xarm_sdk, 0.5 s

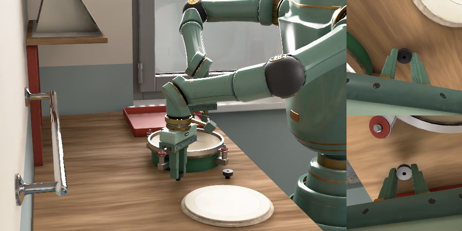R 408 -167 32, -1 0 -100, 100 2 -1, 27. L 552 162 33, 0 0 -100, 71 71 0, 25. Base. Camera 877 1514 583, -22 -94 -28, -97 22 0
right.set_servo_cartesian([408.2, -166.7, 32.1, -179.7, 0.1, 91.0])
right.set_gripper_position(207)
left.set_servo_cartesian([551.7, 162.4, 33.4, 179.9, 0.3, 134.9])
left.set_gripper_position(195)
base.move(0.0, 0.0, 0.0)

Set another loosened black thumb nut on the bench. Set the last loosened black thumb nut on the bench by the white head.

right.set_servo_cartesian([408.2, -167.4, 22.9, -179.7, 0.1, 86.2])
right.set_gripper_position(147)
left.set_servo_cartesian([551.7, 163.0, 24.3, 180.0, 0.3, 130.4])
left.set_gripper_position(156)
base.move(0.2, 0.0, 0.0)
